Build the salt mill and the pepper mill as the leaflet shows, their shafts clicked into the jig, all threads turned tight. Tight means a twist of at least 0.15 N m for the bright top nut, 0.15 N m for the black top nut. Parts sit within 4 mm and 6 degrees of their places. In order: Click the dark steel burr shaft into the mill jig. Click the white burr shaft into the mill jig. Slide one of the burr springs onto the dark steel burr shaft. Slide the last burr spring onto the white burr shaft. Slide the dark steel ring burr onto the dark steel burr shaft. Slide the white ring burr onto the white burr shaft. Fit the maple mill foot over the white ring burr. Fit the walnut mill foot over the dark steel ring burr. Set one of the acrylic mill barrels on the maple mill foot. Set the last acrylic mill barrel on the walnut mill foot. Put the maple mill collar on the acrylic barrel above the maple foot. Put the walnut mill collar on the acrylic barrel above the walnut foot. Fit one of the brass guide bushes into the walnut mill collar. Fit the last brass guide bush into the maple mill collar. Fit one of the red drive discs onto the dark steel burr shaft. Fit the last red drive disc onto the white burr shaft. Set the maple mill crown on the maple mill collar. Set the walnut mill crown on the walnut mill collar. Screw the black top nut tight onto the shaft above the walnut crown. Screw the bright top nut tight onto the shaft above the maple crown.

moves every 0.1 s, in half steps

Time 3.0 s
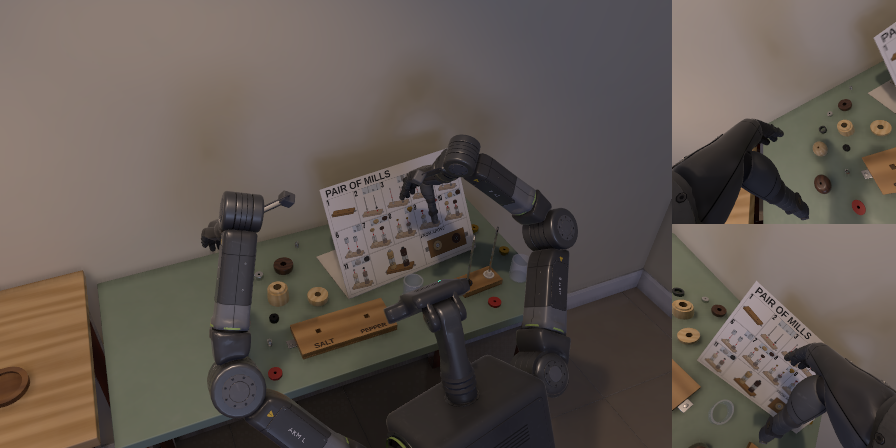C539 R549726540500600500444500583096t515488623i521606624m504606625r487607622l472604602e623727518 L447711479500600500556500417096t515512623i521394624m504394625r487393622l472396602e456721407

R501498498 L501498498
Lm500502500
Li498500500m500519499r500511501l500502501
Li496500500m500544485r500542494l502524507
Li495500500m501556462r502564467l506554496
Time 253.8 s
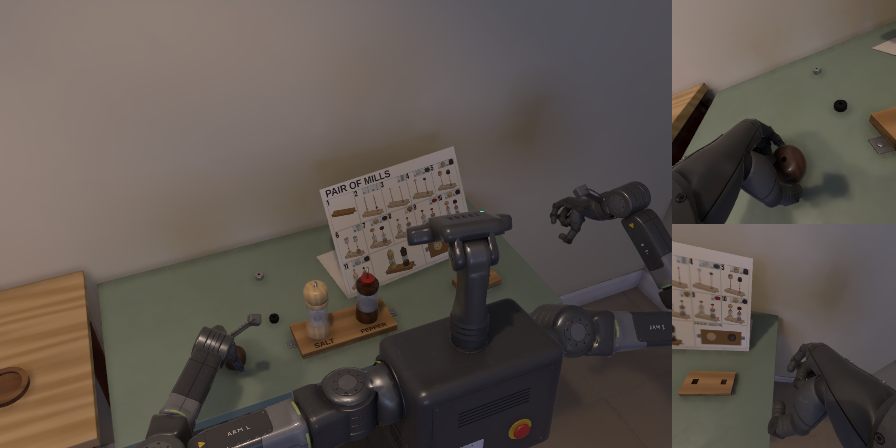C539 R636748542461592497493500600029t516517607i516577607m506543574r490540566l479540559e687746460 L436786475523596515554500416038t515491624i515419625m506456574r490460566l479461559e430728370

Lt500496500i500505500
Lt500501500i500501500
Lt500496500i500504500m500500499r500500499
Lt501491499i501509499m500500497r500500497l500500498
Lt501486499i501513498l501500497
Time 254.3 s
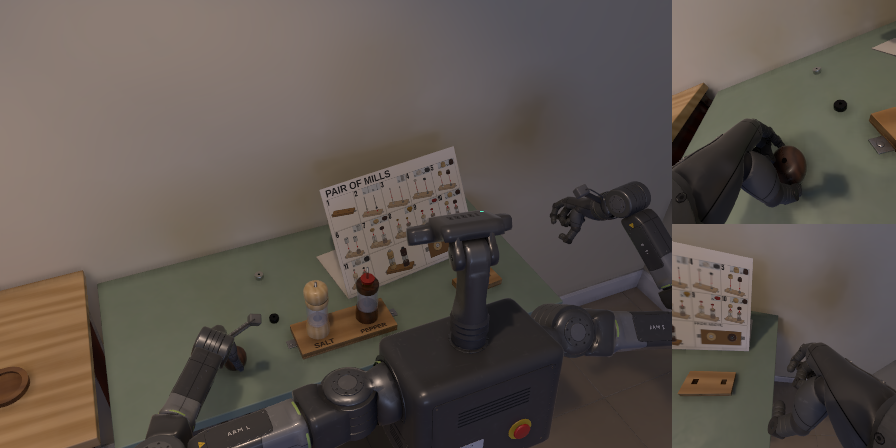C539 R636748542461592497493500600029t516517607i516577607m506543574r490540566l479540559e687746460 L436786475523596515554500416036t515489624i515421625m506456573r490460565l479461559e430728370

Lm500500497r500500497
Lt500486499i501514498m500500497r500500497l501499498
L500494502m500500497r500500497l500500498
L500486502m500500497r500500497l500500498
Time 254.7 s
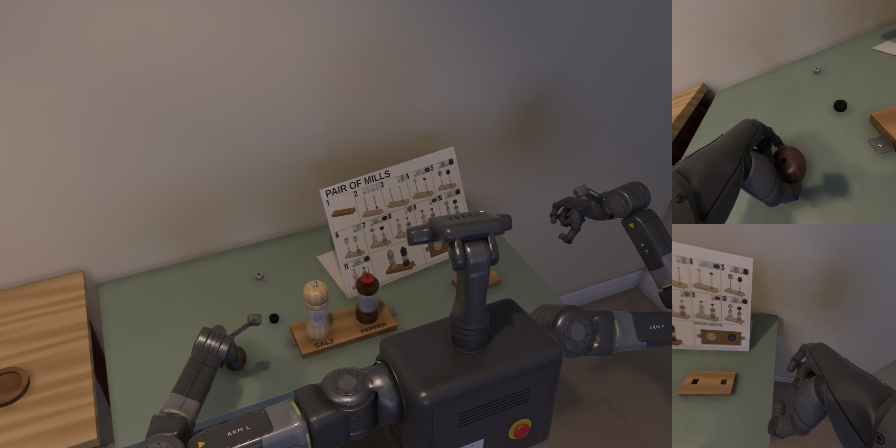C539 R636748542461592497493500600029t516517607i516577607m506543574r490540566l479540559e687746460 L436786475523596515554500416034t515489624i515422625m506456569r490460561l479460556e430728370

L502470502t501485498m500500497r500500497l500500498
L507450505
L519430509m500500497r500499497l500499498
L534414516
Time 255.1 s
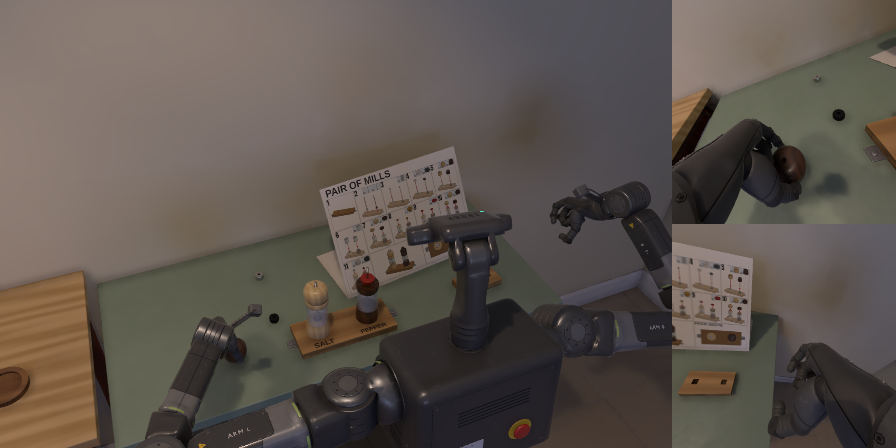C539 R636748542461592497493500600029t516517607i516577607m506543574r490540566l479540559e687746460 L438778476523596515554500416034t515488624i515422625m506456566r491460559l479460553e430728370

L547402523t500486499m500500497l500499498
L556398527
L562400530m500499498r499499499l500499499
L568404531
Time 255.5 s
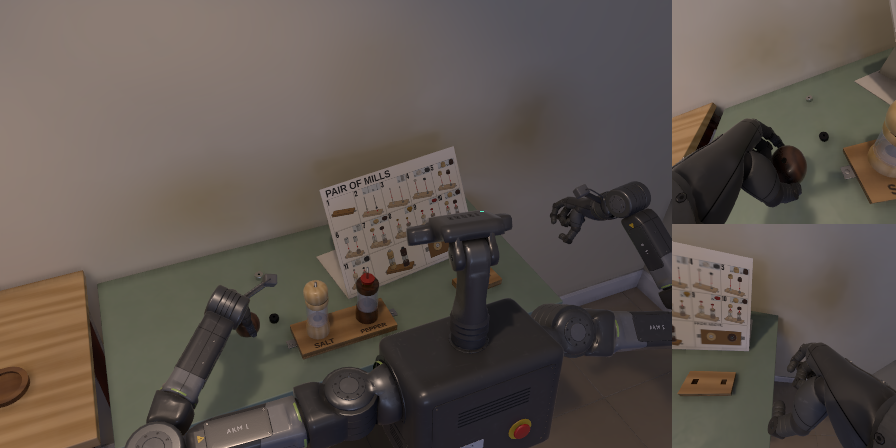C539 R636748542461592497493500600029t516517607i516577607m506543574r490540566l479540559e687746460 L448759481523596515554500416034t515488624i515422625m506456563r490459557l478459551e427727378

L573408532
L579414533r500498499e482466596
L585418534e488456601
L591426535
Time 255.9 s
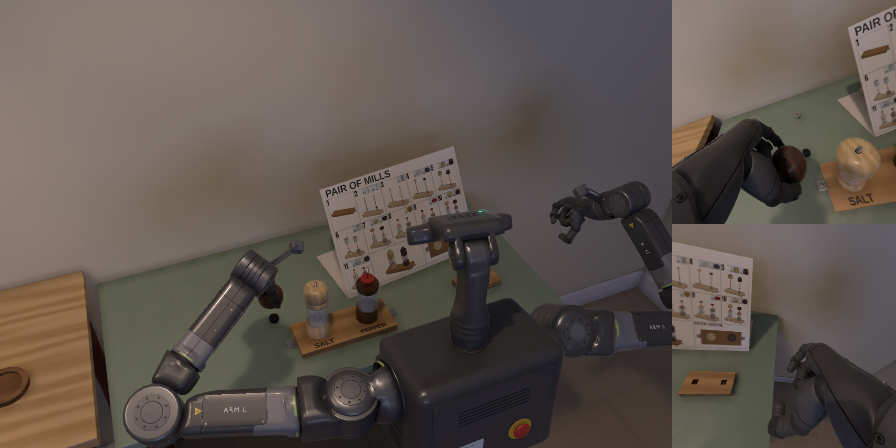C539 R636748542461592497493500600029t516517607i516577607m506543574r490540566l479540559e687746460 L463742487523596515554501416035t515488624i515422625m506455563r490457556l478458551e424722396

L595440536
L601450539
L607462540
L611472541500500498500e537446619
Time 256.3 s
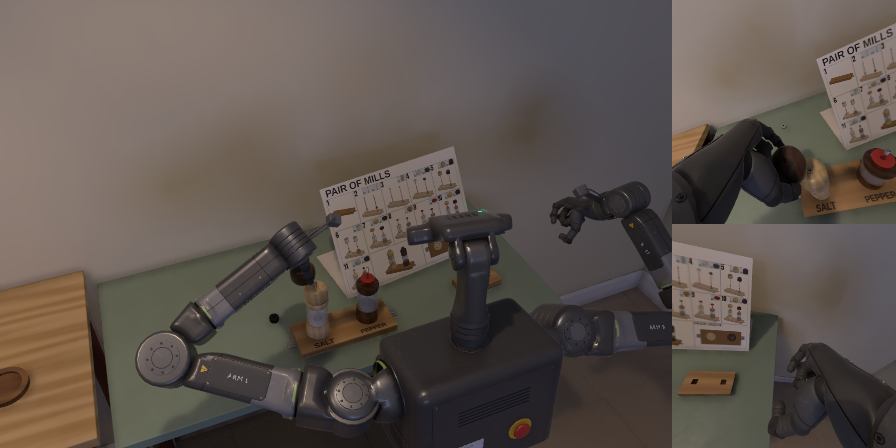C539 R636748542461592497493500600029t516517607i516577607m506543574r490540566l479540559e687746460 L482733494523596515554500416035t515488624i515422625m506455563r490457556l478458551e426713418

L612484543e548444615
L612494543e556454614
L608504542e563464609
L602512541e567474602
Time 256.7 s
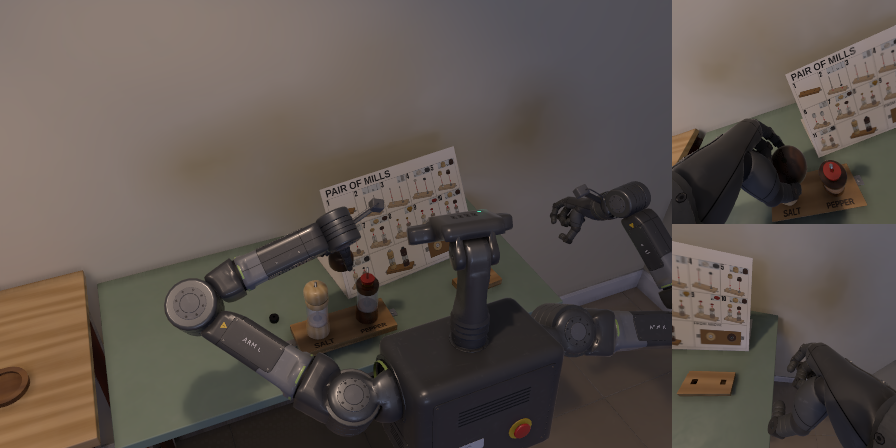C539 R637748542461592497493500600029t516517607i516577607m506543574r490540566l479540559e687746460 L503731502523596515555500416035t515488624i515422625m506455563r490457556l478458551e436704440

L581520533e555484577
L553526522
L527530509
L508522503
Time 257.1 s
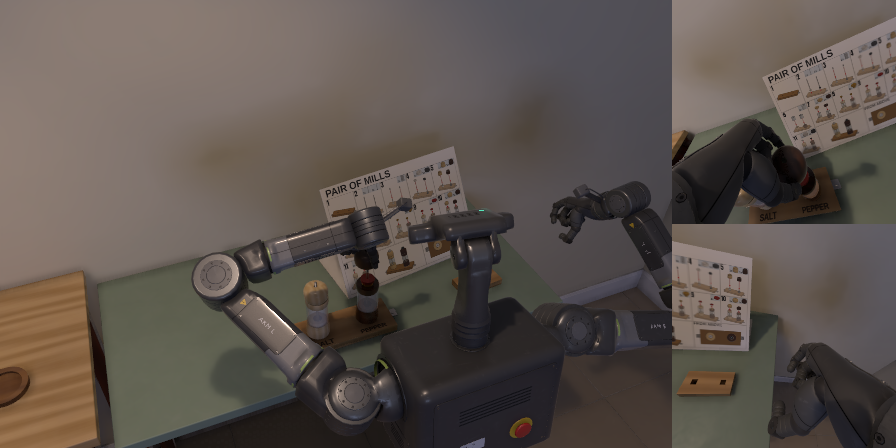C539 R637748542461592497493500600029t516517607i516577607m506543574r490540566l479540559e687746460 L516736507523596515555500416035t515488624i515422625m506455563r490457556l478458551e444702452

L500512500
hold
L498502498
hold
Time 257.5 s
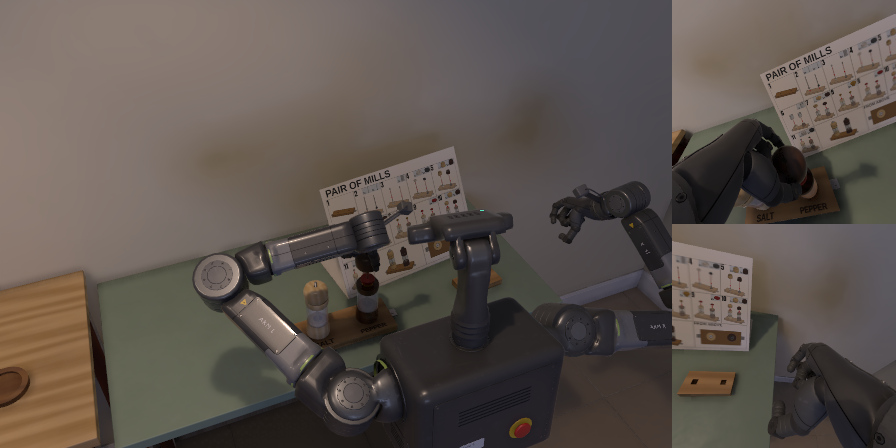C539 R636748542461592497493500600029t516517607i516577607m506543574r490540566l479540559e687746460 L516738508523596515555500416035t515488624i515422625m506455563r490457556l478458551e444703452

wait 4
L498498498
L499496496
hold
hold
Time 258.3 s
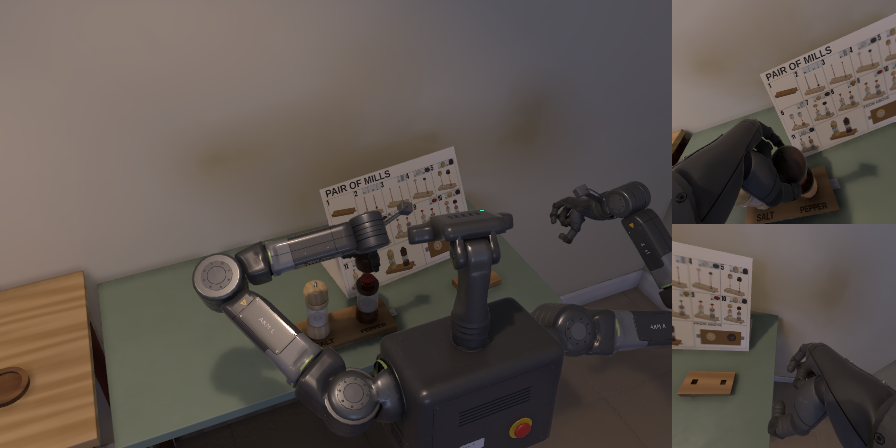C539 R636748542461592497493500600029t516517607i516577607m506543574r490540566l479540559e687746460 L516738507523596515554500416035t515488624i515422625m506455563r490457556l478458551e444703452

hold
L498502500
L498506500
L498514498
L498518498
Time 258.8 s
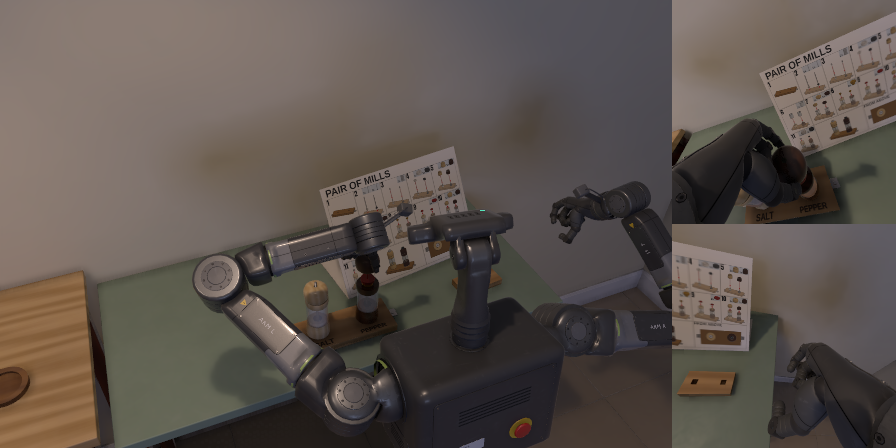C539 R636748542461592497493500600029t516517607i516577607m506543574r490540566l479540559e687746460 L516739507523596515554500416035t515488624i515422625m506455563r490457556l478458551e444704452

L498516498
L498512500
hold
L498502498
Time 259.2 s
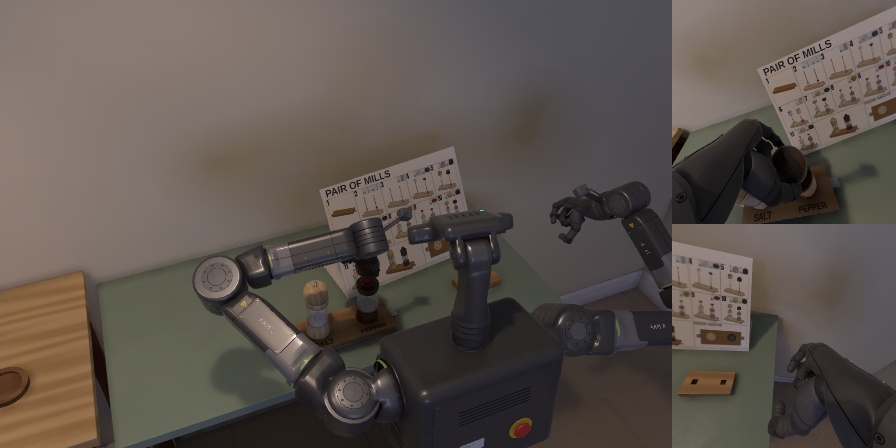C539 R636748542461592497493500600029t516517607i516577607m506543574r490540566l479540559e687746460 L516742507523596515554500416035t515488624i515422625m506455563r490457556l478458551e444705453

hold
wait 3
L498502500
L498504500
L498510498
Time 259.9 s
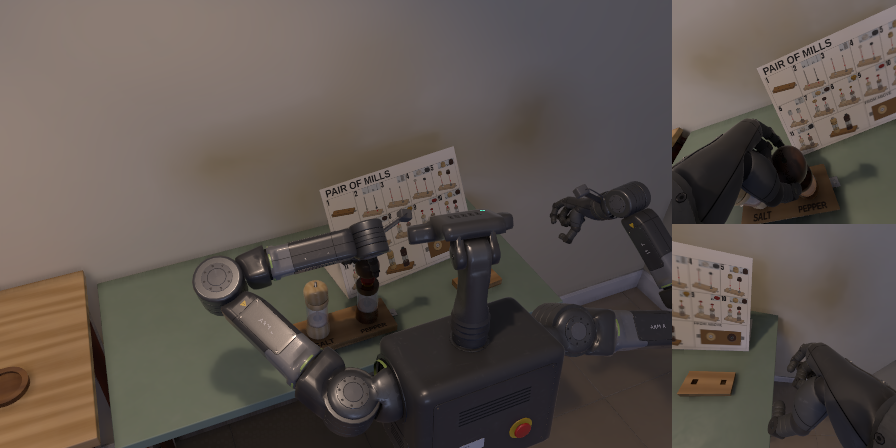C539 R636748542461592497493500600029t516517607i516577607m506543574r490540566l479540559e687746460 L516742507523596515554500416035t515488624i515422625m506455563r490457556l478458551e444706453

L498510498
L498512498
L498510500
L498512498t499486498i502514498
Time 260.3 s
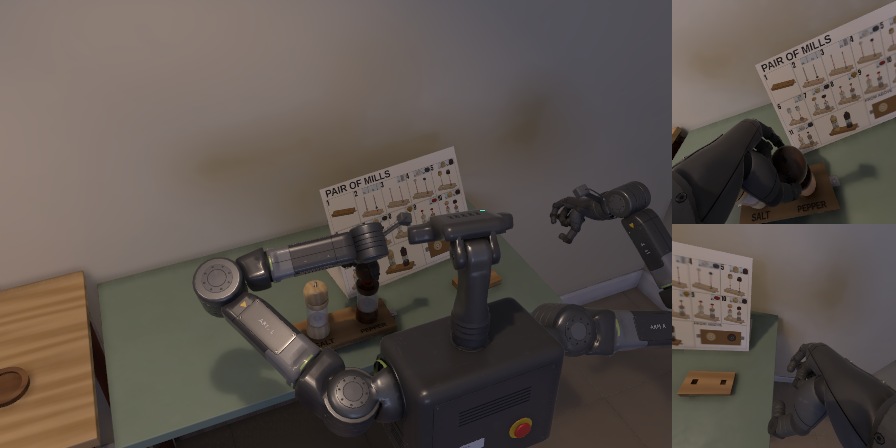C539 R636748542461592497493500600029t516517607i516577607m506543574r490540566l479540559e687746460 L516745507523596515554500416035t515488624i515422625m506455563r490457556l478458551e444707453

L498512498
L498512498
L498510500
L498510500
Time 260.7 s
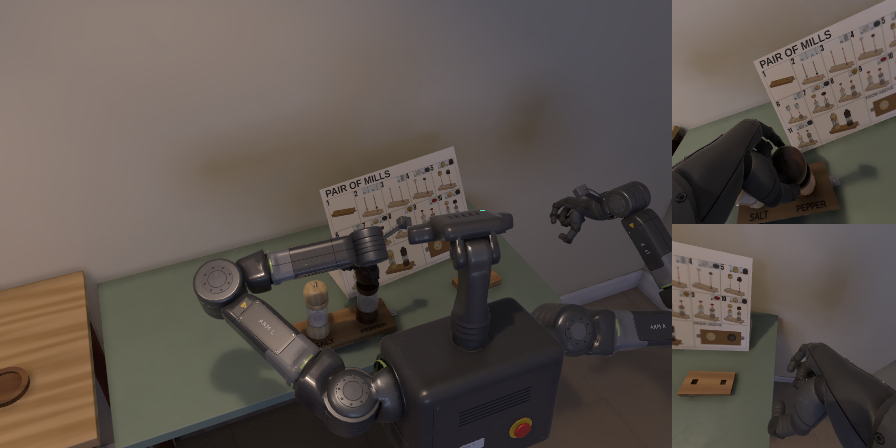C539 R636748542461592497493500600029t516517607i516577607m506543574r490540566l479540559e687746460 L516747507523596515555500416035t513488624i515422625m506455563r490457556l478458551e443708453

L498510498
L498512498
L498512498t502486499
L498512498
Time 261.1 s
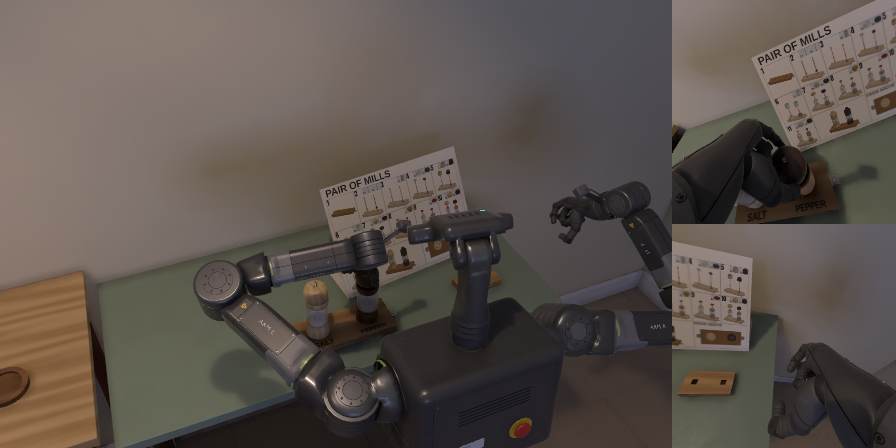C539 R636748542461592497493500600029t516517607i516577607m506543574r490540566l479540559e687746460 L516750507523596515554500416035t513488624i515422625m506455563r490457556l478458551e443710453

L498510498e500498500
L498508500
hold
hold
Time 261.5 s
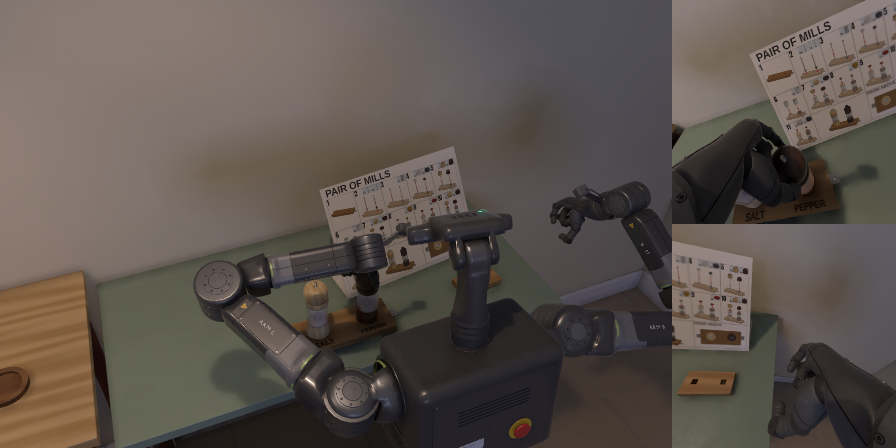C539 R636748542461592497493500600029t516517607i516577607m506543574r490540566l479540559e687747460 L516751507523596515554500416035t515488624i515422625m506455563r490457556l478458551e443710453

hold
L498500498500502500500t501489499i501510499
L498500498500506500500t500496500i500503500
Lt500501500i500499500
L498498498t500502500i500499500
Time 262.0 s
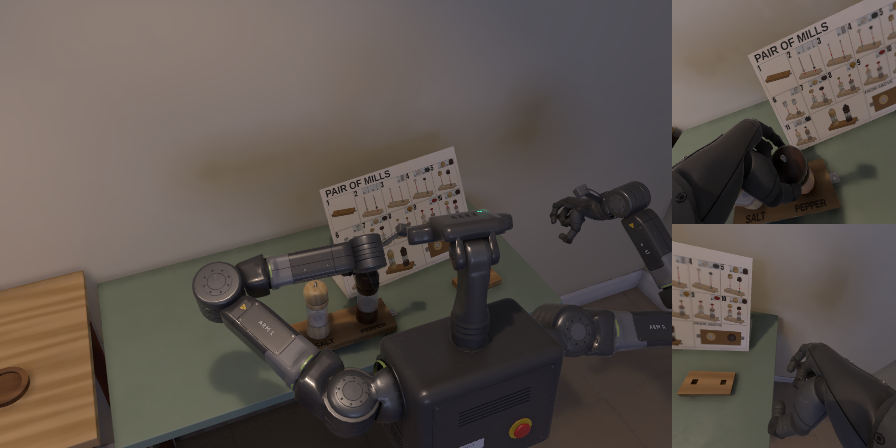C539 R636748542461592497493500600029t516517607i516577607m506543574r490540566l479540559e687746460 L516751507524596515552500415036t515489624i515421625m506455563r490457556l478458551e442710453

L496490497t500502500i500498500
L494480497t500502500i500498500
L489462494500498500500t500505500i500494500m500500502r500501501l500501501
L481448491t500506500i500491500m500501506r500501502l500500503
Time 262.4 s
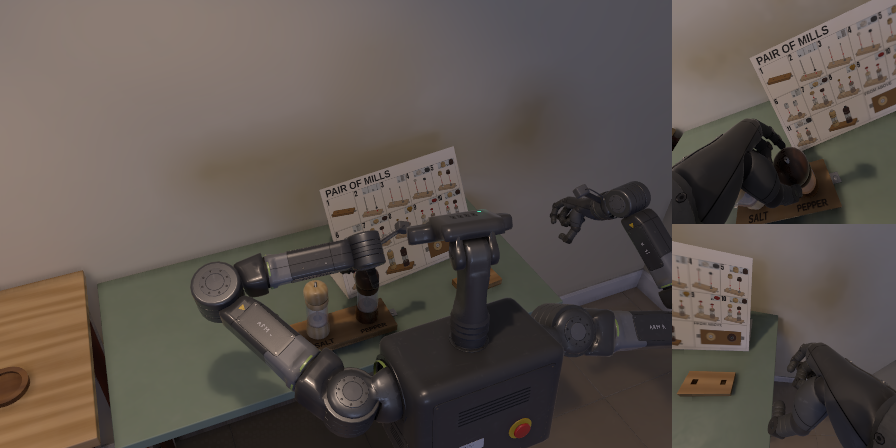C539 R636748542461592497493500600029t516517607i516577607m506543574r490540566l479540559e687746460 L515748507524596514552500415040t515492624i515418625m506455563r490457556l478458551e442709452

L461440489500504502500m500502507r500502506l501502505
L443444490497514506500m500501507r500501504l500501503
L418450495496526509500m500500506r500501506l501502505
L402456500494532511500r500501505
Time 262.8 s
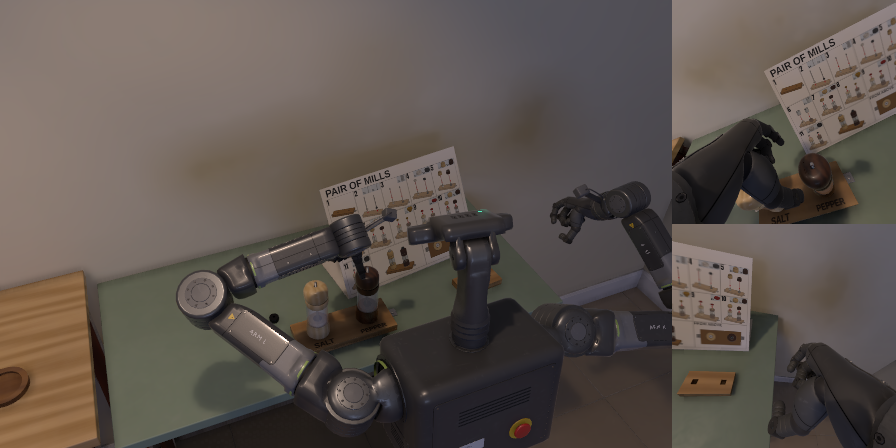C539 R637748542461592497493500600029t516517607i516577607m506543574r490540566l479540559e687746460 L506738505521597511546500411048t515497624i515411625m506457571r490459561l478460556e436707442

L395466509496538511500l501501503e457520423
L396478515496538511500t500499500m500500501l500500502e466522433
L397498520497540514500m500500501r500500501l500500501e472526442
L399516520497540514500
